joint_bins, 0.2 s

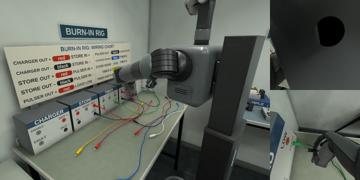R joints 64 67 -75 75 -102 70 -51, 628 -308 58, 27 43 -86, -12 -87 -48, 0, tips 17 34 108, 25 55 109, 6 45 63, -14 43 56. L joints 71 13 -71 41 -91 64 -7, 641 -121 43, 47 -63 -61, 56 -32 77, 0, tips 11 -42 106, 26 -65 108, 6 -45 64, -14 -43 57. Torso joints 672. Base. Camera -242 677 495, 69 -64 -33, -68 -73 0

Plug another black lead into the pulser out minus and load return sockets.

128 128 128 130 127 129 130 0 128 128 128 128 128 128 128 128 128 128 128 128 128 129 128 130 128 128 129 23 130 138 128 129 123 128 128 128 131 128 129 131 128 128 128 128
